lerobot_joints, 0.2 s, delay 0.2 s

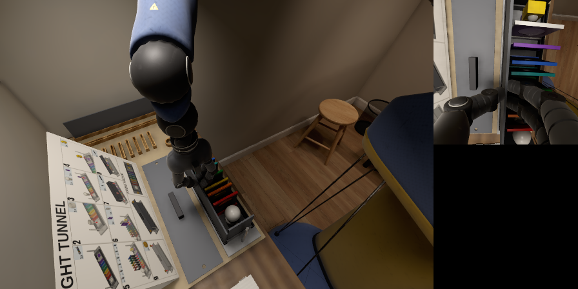R joints 105 38 -126 126 -64 -1 -29, 565 -197 136, -7 -3 -100, -93 -37 8, 0, tips 0 -11 176, 15 9 177, -15 10 177. Torso joints 845. Base. Camera 549 94 663, -9 -62 -78, -99 13 1
{"j1.pos": 105.1, "j2.pos": 37.6, "j3.pos": -125.8, "j4.pos": 125.7, "j5.pos": -63.7, "j6.pos": -1.2, "j7.pos": -28.6, "grip.pos": 0, "thumb_x.pos": 0.0, "thumb_y.pos": -10.5, "thumb_z.pos": 175.6, "index_x.pos": 15.2, "index_y.pos": 9.4, "index_z.pos": 177.1, "middle_x.pos": -15.2, "middle_y.pos": 9.7, "middle_z.pos": 177.2, "t1.pos": 845.3, "forward.pos": 0.0, "left.pos": 0.0, "turn_left.pos": 0.0}

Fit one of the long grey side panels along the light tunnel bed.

{"j1.pos": 105.2, "j2.pos": 37.7, "j3.pos": -125.7, "j4.pos": 125.8, "j5.pos": -63.9, "j6.pos": -1.2, "j7.pos": -28.6, "grip.pos": 0, "thumb_x.pos": 0.0, "thumb_y.pos": 12.1, "thumb_z.pos": 163.6, "index_x.pos": 15.2, "index_y.pos": -7.7, "index_z.pos": 169.0, "middle_x.pos": -15.2, "middle_y.pos": -7.6, "middle_z.pos": 168.8, "t1.pos": 845.1, "forward.pos": 0.0, "left.pos": -0.1, "turn_left.pos": 0.0}
